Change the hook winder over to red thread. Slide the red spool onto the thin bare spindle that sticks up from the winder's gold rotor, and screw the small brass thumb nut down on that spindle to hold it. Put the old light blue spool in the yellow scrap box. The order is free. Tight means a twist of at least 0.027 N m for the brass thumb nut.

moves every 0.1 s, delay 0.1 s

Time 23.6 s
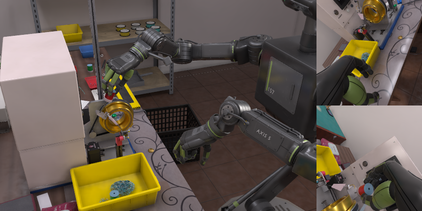C530 R460631502453587484447458427022t515528624i524563625m506566625r490543556l478542551e524634589 L524664451500600500596500473042t515481625i524424626m506424626r490460566l479461560e597621386

R502502500498499505500
R502500500498500504500
R502500500
hold
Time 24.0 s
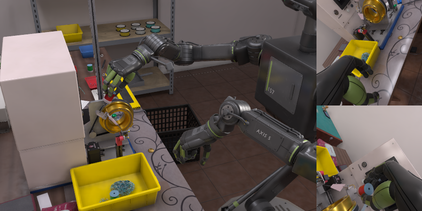C530 R460632502447583481451452428022t515528624i524563625m506566625r490543556l478542551e526637591 L524664451500600500596500473042t515481625i524424626m506424626r490460566l479461560e597621386

hold
R499502499
R497505498
R495508498
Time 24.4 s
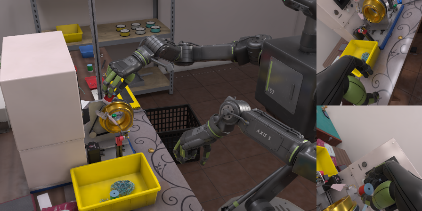C530 R460633502447582481451452428022t514528624i524563625m506566625r490543556l478542551e526637591 L524664451500600500596500473042t515481625i524424626m506424626r490460566l479461560e597621386

R494509498501500500500
R494509497
R495509497500500499500
R495509498500500499500
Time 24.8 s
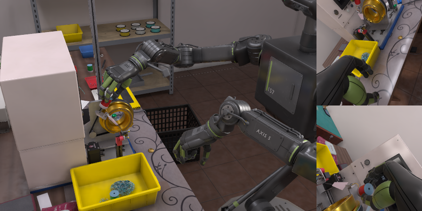C530 R457637501447583482451452427022t514528624i524563625m506566625r490543556l478542551e526639590 L524664451500600500596500473042t515481625i524424626m506424626r490460566l479461560e597621386

R495508498t502513496i500494499m499494498
R497506498e499499497
R499503499
R500500499
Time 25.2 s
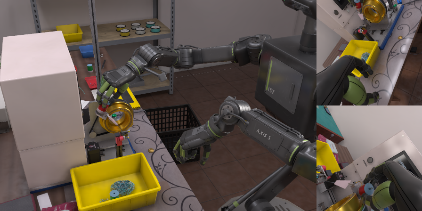C530 R454641500448583482450453427021t514528624i525563625m505566625r490543556l478542551e525640588 L524664451500600500596500473042t515481625i524424626m506424626r490460566l479461560e597620386

hold
hold
R500498499t502509498i499496499m500495499
R500497498t501503500i500499500m500498500
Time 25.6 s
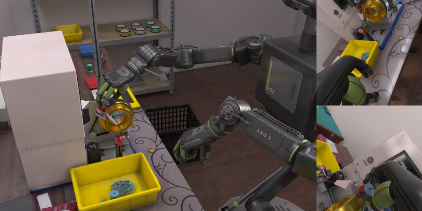C530 R454641500448583482450453427021t515528624i525563626m505566625r490543556l478542551e525640588 L524664451500600500596500473042t515481625i524424626m506424626r490460566l479461560e597620386

Rt500499500i500501500m500501500
Rt500498500i500504500m500504500
R503494500t500496500i500506500m500506500
R506490502t500495500i500509500r500498504l500499504
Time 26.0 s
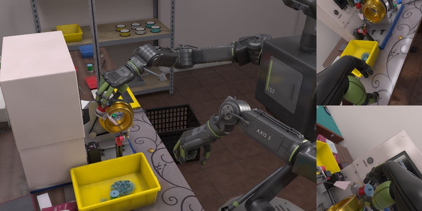C530 R454641500448583482450453427027t515524624i525565626m505568625r490543556l478542551e525640588 L524664451500600500596500473042t515481625i524424626m506424626r490460566l479461560e597620386

R508486504t500495500i499506500m501503500l500499503
R510483504t500499500r500498506l501498505
R513479505l500500503
R515476505r500500504l500500503
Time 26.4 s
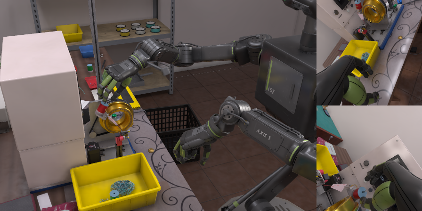C530 R458634501447583482450453427037t515520624i524572626m506572625r490541561l478540555e525637589 L524664451500600500596500473042t515481625i524424626m506424626r490460566l479461560e597620386

R513479505r500500502l500500502
R509486503r500500502
R504493501r500500502l501500501
Rl501500501
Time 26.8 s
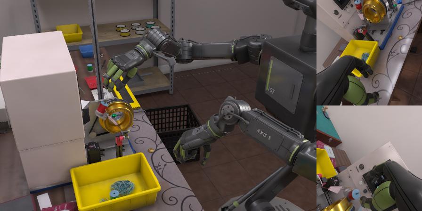C530 R462627503447583482450453427036t515521624i524572626m506572625r490541564l478540558e525634591 L524664451500600500596500473042t515481625i524424626m506424626r490460566l479461560e597620386

hold
Rr500499501l500499501
hold
Rt500497501i499505501m500496498
Rt500487502i497516502m499483487
Rt500476500i495526500m499474469
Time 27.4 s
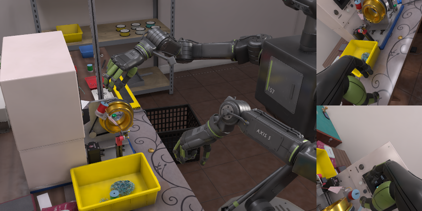C530 R462627503448583482450453427037t515520625i524574626m506571625r490540566l478539559e525634591 L524664451500600500596500473042t515481625i524424626m506424626r490460566l479461560e597620386

Rt500473498i494526497m500478461
Rt500480497i494516496m501490469
Rm501497484
Rm501499494
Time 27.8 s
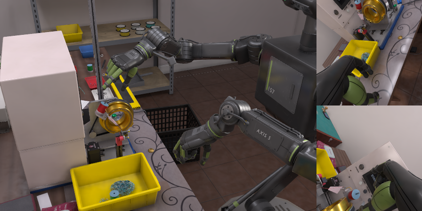C530 R462627503448583482450453427068t515491624i517604624m506543583r490540566l478539559e525634591 L524664451500600500596500473042t515481625i524424626m506424626r490460566l479461560e597620386

Rm500500495
R502499501t500505501i500495501
R505499501501500499500t500515501i500489502m500501498
R509500501501500498500t500515499i500487501
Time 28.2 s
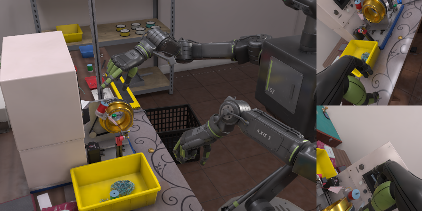C530 R462627503448583482450453427069t515489623i515604624m506543574r490540566l478539559e525634591 L524664451500600500596500473042t515481625i524424626m506424626r490460566l479461560e597620386

R516501502501499498500t500512495i500487494
R524503504502499496500t501510489i500489489
R532504506503498495500t501511485i501488484
R537506506503497494500t501512487i501490488
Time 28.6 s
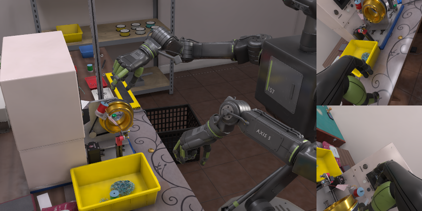C530 R469628504451586483449457426041t515508619i515585619m506544574r490540566l478539559e526634593 L524664451500600500596500473042t515481625i524424626m506424626r490460566l479461560e597620386

R540507506503497493500t500506493i501491494
R540509506503497492500i500498499e506497513
R538515505504497492500t500501499i500499499e506498512
R534522504504496492500t500504499i500497499m500500499r500501498l501500499
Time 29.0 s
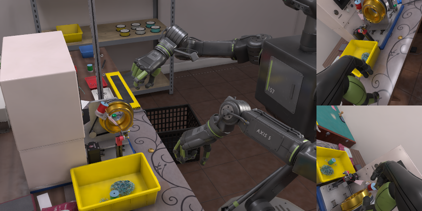C530 R486632506461591485449465422025t516518606i516573608m506544574r490540566l478539559e529633599 L524664451500600500596500473042t515481625i524424626m506424626r490460566l479461560e597620386

R527530503504496491500t500501500i500499500m499500500r500501500l501500500
R519536502504497492500t500502500i500497499m500500499r500500499l500500499
R511540500504497492500i500499500m500500501r500500501l500500501
R506542499503497492500i500498500m501500500
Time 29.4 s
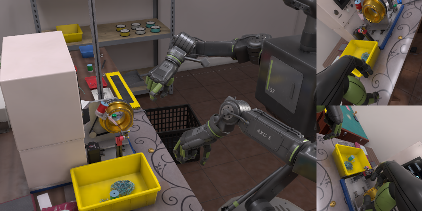C530 R498646508472596489449476417022t516521606i517572607m506544574r490540566l479539559e532636602 L524664451500600500596500473042t515481625i524424626m506424626r490460566l479461560e597620386

R500542498503496492500t501500501i500501501m500500501
R494541497504496493500t501500501
R491541496504497493500
R490540496503497493500
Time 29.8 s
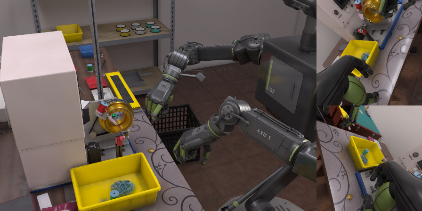C530 R498665507485599494452487413021t517522607i517571608m506544574r490540566l479539560e533642602 L524664451500600500596500473042t515481625i524424626m506424626r490460566l479461560e597620386

R490540496503497493500
R490538497503497494500
R492532497502498495500
R494525498502498496500
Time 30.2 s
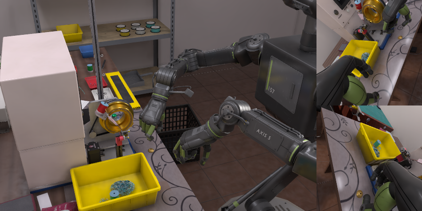C530 R494683505496600498455496411021t517522607i517572608m506544575r490540566l479539560e533648597 L524664451500600500596500473042t515481625i524424626m506424626r490460566l479461560e597620386

R496516499
R498509499501499499500
R500504500
R500500500
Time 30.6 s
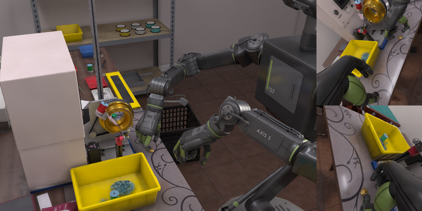C530 R491691505500600500457500410021t517522607i517572608m506544575r490540566l479539560e533651595 L524664451500600500596500473042t515481625i524424626m506424626r490460566l479461560e597620386

hold
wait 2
R501500501
R500502502
R499503502
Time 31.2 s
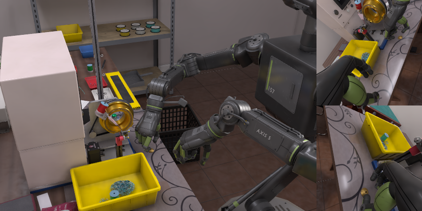C530 R491692505500600500457500410021t517522607i517572608m506544575r490540566l479539560e533651594 L524664451500600500596500473042t515481625i524424626m506424626r490460566l479461560e597620386

R499503502
R500503502
R500503502
R500503501
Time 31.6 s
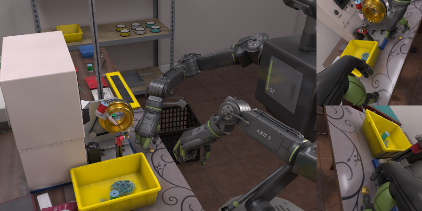C530 R491694505500600500457500410021t517522607i517572608m506544575r490540566l479539560e533652595 L524664451500600500596500473042t515481625i524424626m506424626r490460566l479461560e597620386

R500503501
R501503500
R501503500
R501503500
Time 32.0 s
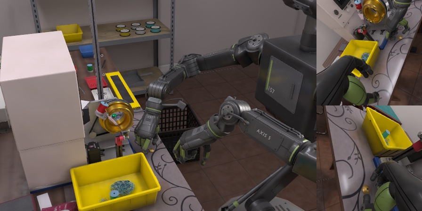C530 R490695506500600500457500410021t517522607i517572608m506544575r490540566l479539560e534652595 L524664451500600500596500473042t515481625i524424626m506424626r490460566l479461560e597620386

R501503500
R501503500e499498501
R501503500
R500503501
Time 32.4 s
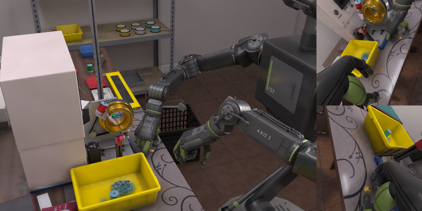C530 R490697506500600500457500410021t517522607i517572608m506544575r490540566l479539560e534653595 L524664451500600500596500473042t515481625i524424626m506424626r490460566l479461560e597620386

R501503500
R501503500
R501503500
R501498500
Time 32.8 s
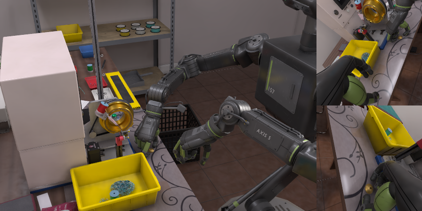C530 R490699506500600500457500410020t517522607i517571607m506544575r490540566l479539560e534653595 L524664451500600500596500473042t515481625i524424626m506424626r490460566l479461560e597620386

hold
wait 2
R501499501
hold
Rt500506499i500495500
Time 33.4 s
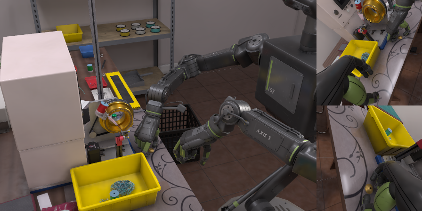C530 R490698506500600500457500410021t517522607i517572608m506544575r490540566l479539560e534653595 L524664451500600500596500473042t515481625i524424626m506424626r490460566l479461560e597620386

hold
Ri500495500
R501499500i500495500
Ri500495500
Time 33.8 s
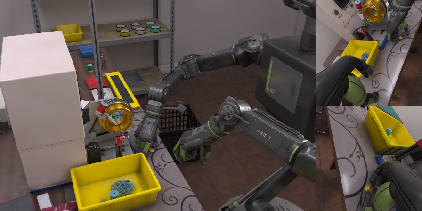C530 R490699506500600500457500410012t517528606i517566608m506544575r490540566l479539560e534653595 L524664451500600500596500473042t515481625i524424626m506424626r490460566l479461560e597620386

Rt501501500i501495500
Rt501503500i501495500
Rt500499500i500499499
R501500500t500502499i500498498m500500498r500500498l500500499
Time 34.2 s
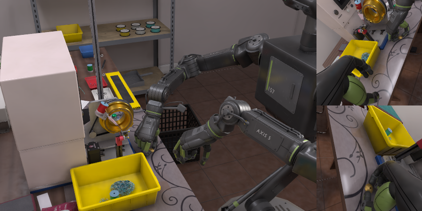C530 R490698506500600500457500410009t518528606i518562608m506544575r490540566l479539560e534653595 L524664451500600500596500473042t515481625i524424626m506424626r490460566l479461560e597620386

Rt500503499i500497498m500500497r500500497l501500497
Rt500504499i501496499m500500497
R501500500m500500497r500500497l501500497
Rm500500497r500500497
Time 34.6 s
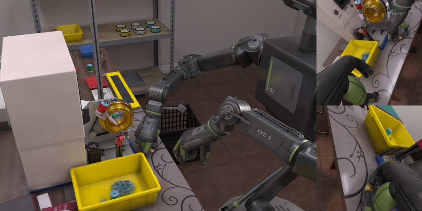C530 R490699506500600500457500410009t518529606i518563608m506544571r490540563l479539557e534653595 L524664451500600500596500473042t515481625i524424626m506424626r490460566l479461560e597620386

Rm500500497r500500497l500500498
hold
Rm500500497r500501497l500501498
hold
hold
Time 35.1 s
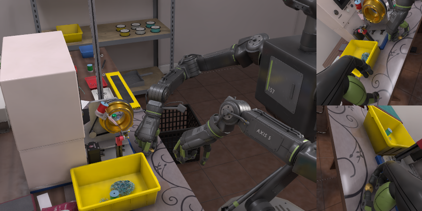C530 R490698506500600500457500410009t518530606i518563608m506544567r490541560l479539554e534653595 L524664451500600500596500473042t515481625i524424626m506424626r490460566l479461560e597620386

R501496500m500501498r499501499l500501499
R501493500
R500490500
R501488500t500500499i500497499m500500501
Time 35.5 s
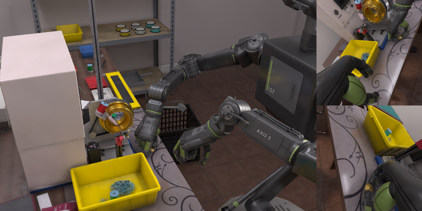C530 R490697506500600500457500410009t518530607i518563608m506545565r490542558l479541553e534652595 L524664451500600500596500473042t515481625i524424626m506424626r490460566l479461560e597620386

R501487501499502500500m500499502r500500501l500500501
R501488501499503500500m500499503r500500502l500500502
R502487501499503501500
R503485500499504501500
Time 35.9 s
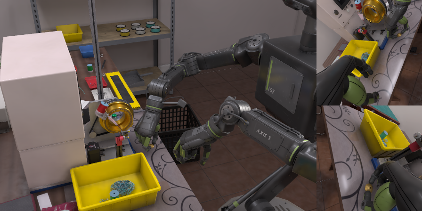C530 R490693506500600499455500411009t518529606i518563608m506544567r490542559l478541554e533651596 L524664451500600500596500473042t515481625i524424626m506424626r490460566l479461560e597620386

R504479501499508501500
R505473502498511501500
R507466503497514501500
R508462503496516501500
